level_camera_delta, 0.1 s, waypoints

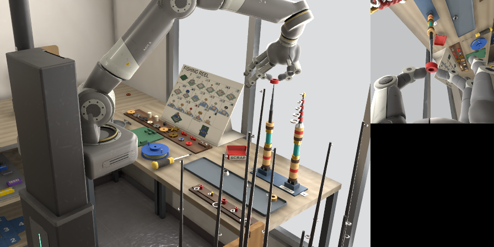R 328 460 1494, -8 88 47, -100 -5 -8, 21, tips 0 -25 158, 30 95 176, 0 19 160, -30 94 176. Base. Camera 856, 1 39 92, 100 -1 0

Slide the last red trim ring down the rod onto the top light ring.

R499534500498500503485t500505498i500500500m500492497r500501499 B500500500
